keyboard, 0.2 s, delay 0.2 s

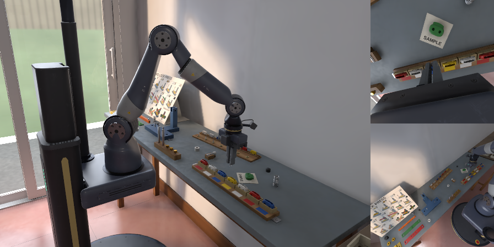R 185 486 988, 0 100 1, 57 0 -82, 6. Base. Camera 570, 1 32 95, 100 -2 0

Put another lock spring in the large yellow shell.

> f9 s7
